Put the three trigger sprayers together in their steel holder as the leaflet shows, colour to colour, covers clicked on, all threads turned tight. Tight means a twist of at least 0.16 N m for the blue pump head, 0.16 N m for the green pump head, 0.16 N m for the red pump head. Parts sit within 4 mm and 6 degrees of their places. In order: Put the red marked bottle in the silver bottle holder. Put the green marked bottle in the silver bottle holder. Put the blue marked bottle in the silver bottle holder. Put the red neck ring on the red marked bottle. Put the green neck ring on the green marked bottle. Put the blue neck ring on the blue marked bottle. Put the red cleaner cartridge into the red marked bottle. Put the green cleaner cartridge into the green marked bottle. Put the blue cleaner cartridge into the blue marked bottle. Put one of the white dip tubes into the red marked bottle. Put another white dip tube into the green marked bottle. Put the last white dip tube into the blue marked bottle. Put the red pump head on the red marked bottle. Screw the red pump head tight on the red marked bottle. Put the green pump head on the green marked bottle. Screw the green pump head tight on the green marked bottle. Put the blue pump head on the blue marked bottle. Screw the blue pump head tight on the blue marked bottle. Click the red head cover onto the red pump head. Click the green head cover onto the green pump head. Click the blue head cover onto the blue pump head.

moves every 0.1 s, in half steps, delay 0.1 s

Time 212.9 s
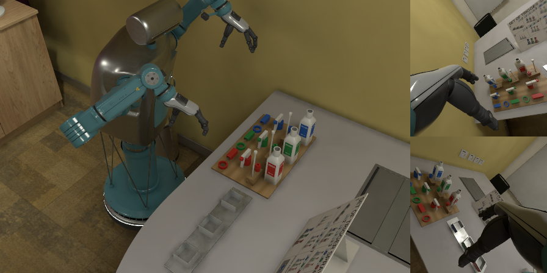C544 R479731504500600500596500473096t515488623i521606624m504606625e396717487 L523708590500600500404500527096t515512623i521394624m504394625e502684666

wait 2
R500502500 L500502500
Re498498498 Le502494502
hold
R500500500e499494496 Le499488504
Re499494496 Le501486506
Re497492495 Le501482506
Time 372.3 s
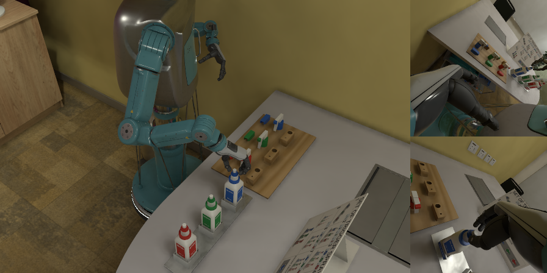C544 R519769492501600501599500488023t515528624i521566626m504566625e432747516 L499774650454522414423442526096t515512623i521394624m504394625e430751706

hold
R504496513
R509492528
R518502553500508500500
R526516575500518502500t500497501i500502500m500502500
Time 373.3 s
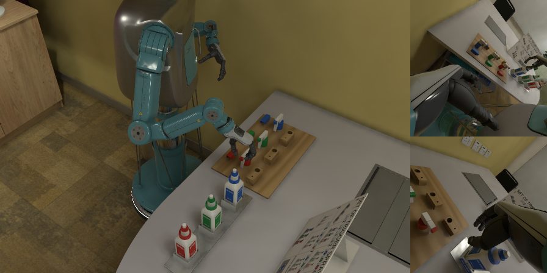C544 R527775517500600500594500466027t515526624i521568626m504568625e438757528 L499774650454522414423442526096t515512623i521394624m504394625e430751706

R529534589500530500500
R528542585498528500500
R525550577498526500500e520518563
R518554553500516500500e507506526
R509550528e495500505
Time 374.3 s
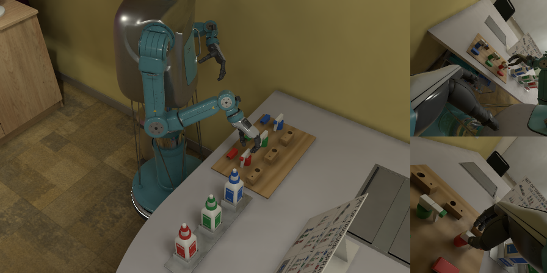C544 R536793544500600500581500441027t515526624i521568626m504568625e446765548 L499774650454522414423442526096t515512623i521394624m504394625e430751706

hold
R500502500
hold
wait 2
R498516500
R498532500
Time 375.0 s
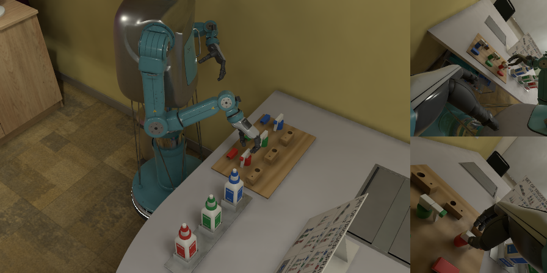C544 R536793544500600500581500441027t515526624i521568626m504568625e446765548 L499774650454522414423442526096t515512623i521394624m504394625e430751706

R498540500
R500536500
R500524502
hold
hold
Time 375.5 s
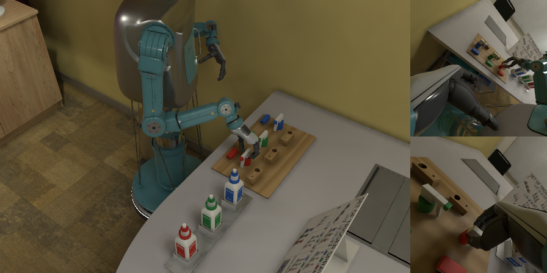C544 R535802544500600500581500441027t515526624i521568626m504568625e444765549 L499774650454522414423442526096t515512623i521394624m504394625e430751706

Rt500503500i500495500m500497500
Rt500505500i500493500m500495500
Rt500505500i500493500m500495500
Rt500504500i500493499m500494500
Rt500504500i500493499m500495500
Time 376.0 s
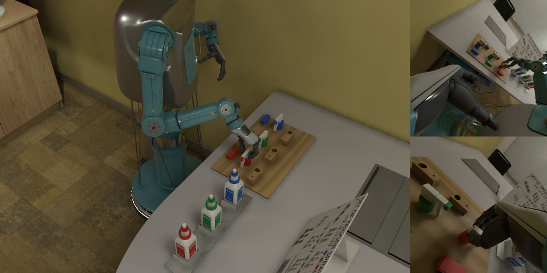C544 R535802544500600500581500441017t515530624i521561626m504563626e444765549 L499774650454522414423442526096t515512623i521394624m504394625e430751706

Rt500504500i500494500m500494500
Rt500499500i499500500m500494500
Rt500503499i499498499m500499499
Rt500508498i499496498m500499498
Rt501513496i500494497m500499498
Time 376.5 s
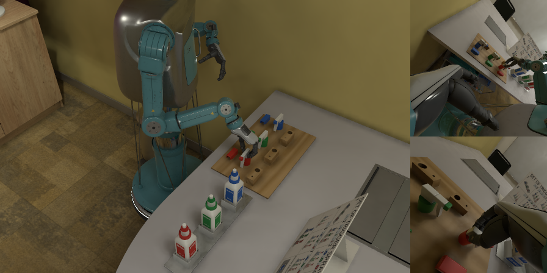C544 R535802544500600500581500441012t515531625i521557625m504558626e444765549 L499774650454522414423442526096t515512623i521394624m504394625e430751706

Ri500493498m500497499
Rt501511497i500493498
hold
Ri499492497m501496498
hold
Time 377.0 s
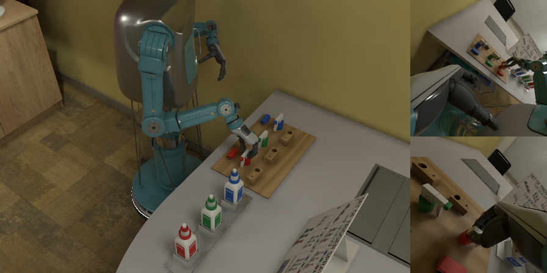C544 R535802544500600500581500441010t515533624i521557626m504559626e444765549 L499774650454522414423442526096t515512623i521394624m504394625e430751706

R500498500
R500490500
R500480500
R500466500
R499454496
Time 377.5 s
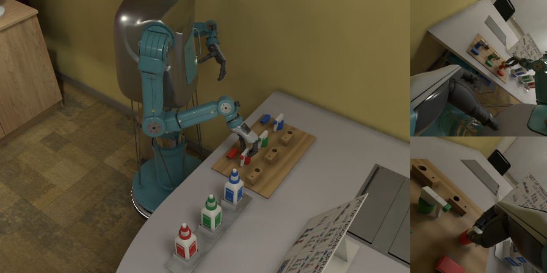C544 R535799544500600500581500441010t515533624i521557625m504558625e444765549 L499774650454522414423442526096t515512623i521394624m504394625e430751706

R489440482
R478432465
R464436446
R451448429e466482446
R445456419
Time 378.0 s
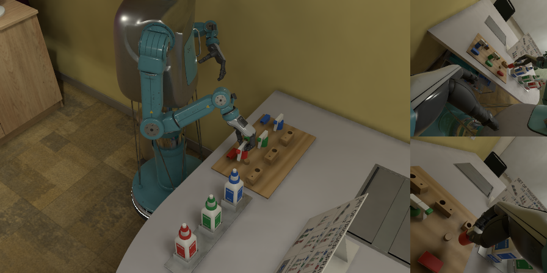C544 R530783535500600500581500441010t515533624i521557625m504558625e444764544 L499774650454522414423442526096t515512623i521394624m504394625e430751706

R444462415
R444464415
R444464415
R444464415
R444466415
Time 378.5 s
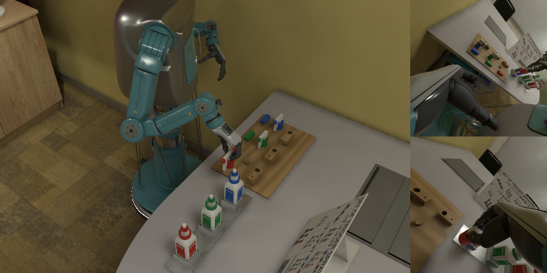C544 R514773513500600500581500441010t515533624i521557625m504558625e430757531 L499774650454522414423442526096t515512623i521394624m504394625e430751706

R444466415
R446466416
R446464416
R444464415
R444464415
